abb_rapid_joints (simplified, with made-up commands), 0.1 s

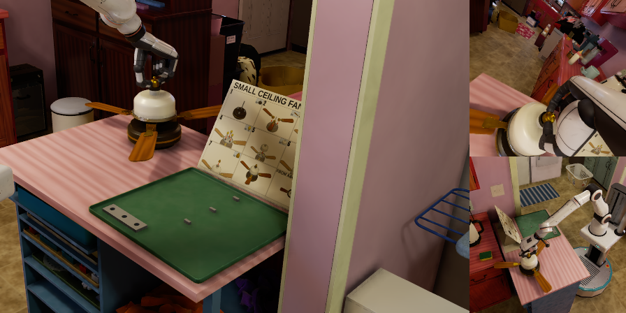R joints 13 26 95 -27 28 22, 740 -170 183, 1 0 -100, 89 -45 1, 8, tips 21 45 153, 26 86 155, 9 64 89, -15 60 80, -31 59 73. Torso joints 564. Base. Camera -763 -1047 765, 84 33 -42, 39 -92 6
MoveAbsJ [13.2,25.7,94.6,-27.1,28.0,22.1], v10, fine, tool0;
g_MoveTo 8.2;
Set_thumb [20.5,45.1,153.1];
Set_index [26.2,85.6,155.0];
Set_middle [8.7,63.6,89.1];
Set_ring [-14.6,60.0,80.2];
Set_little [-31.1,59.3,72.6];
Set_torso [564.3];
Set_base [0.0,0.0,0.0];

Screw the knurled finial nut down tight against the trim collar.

MoveAbsJ [12.7,26.3,94.3,-30.3,29.3,26.2], v150, fine, tool0;
g_MoveTo 0.0;
Set_thumb [27.0,61.5,147.0];
Set_index [28.4,69.9,147.8];
Set_middle [8.7,62.9,89.6];
Set_ring [-14.7,61.0,79.7];
Set_little [-30.5,59.2,72.5];
